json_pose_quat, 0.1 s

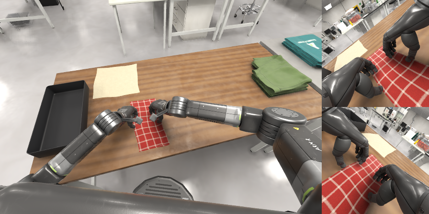R 437 74 32, -6 15 -99, 79 62 5, 44, tips 15 18 124, 21 76 125, 4 76 125, -13 76 121, -27 79 109. L 401 176 34, 6 -15 -99, -100 -4 -5, 44, tips 15 -17 124, 21 -76 125, 4 -77 125, -12 -77 121, -27 -79 109. Base. Head 6 54. Camera 65 8 649, 58 6 -81, 10 -100 0
{"right": {"position": [0.437, 0.074, 0.032], "rotation": [0.058, -0.435, -0.897, -0.053], "gripper": 0.044, "thumb": [0.015, 0.018, 0.124], "index": [0.021, 0.076, 0.125], "middle": [0.004, 0.076, 0.125], "ring": [-0.013, 0.076, 0.121], "little": [-0.027, 0.079, 0.109]}, "left": {"position": [0.401, 0.176, 0.034], "rotation": [0.036, 0.719, -0.691, 0.073], "gripper": 0.044, "thumb": [0.015, -0.017, 0.124], "index": [0.021, -0.076, 0.125], "middle": [0.004, -0.077, 0.125], "ring": [-0.012, -0.077, 0.121], "little": [-0.027, -0.079, 0.109]}, "base": [0.000, 0.000, 0.000], "head": [0.100, 0.948]}

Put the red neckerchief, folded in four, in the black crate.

{"right": {"rotation": [0.058, -0.434, -0.898, -0.053], "little": [-0.027, 0.078, 0.109]}, "left": {"position": [0.401, 0.176, 0.033], "rotation": [0.036, 0.718, -0.691, 0.071], "thumb": [0.015, -0.018, 0.124], "index": [0.021, -0.077, 0.125]}}
